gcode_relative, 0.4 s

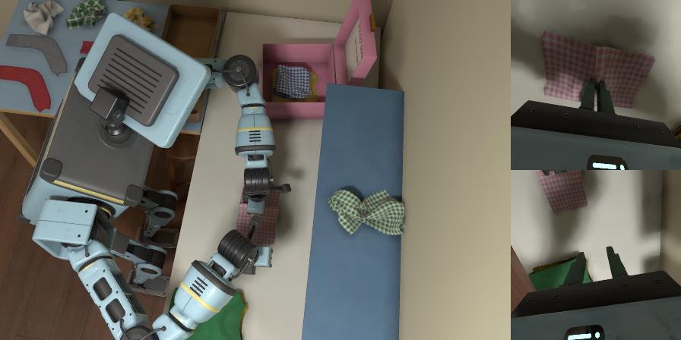R 518 -228 993, 20 18 -96, 98 0 21, 39. L 488 -6 822, 1 1 -100, -1 -100 -1, 7. Base. Camera 578 -639 2399, -7 43 -90, 99 13 -1

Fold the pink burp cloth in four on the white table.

T2 G91 G1 X-1.0 Y0.9 Z33.4 A0.0 B0.0 C0.0 S4.9
